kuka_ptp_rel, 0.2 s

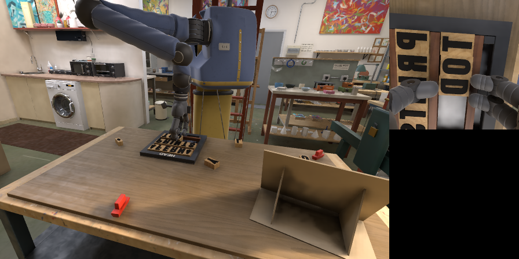R joints 97 64 -119 127 -73 -12 -1, 528 -398 920, -2 -5 -100, -89 46 0, 44, tips 0 -34 159, 15 33 161, -15 32 160. Torso joints 810. Base. Camera 1318 -522 1266, -90 23 -36, 24 97 3

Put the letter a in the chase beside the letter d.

PTP_REL {A1 0.39, A2 -0.06, A3 0.33, A4 0.17, A5 -0.50, A6 0.50, A7 0.29}
GRIP(43.7)
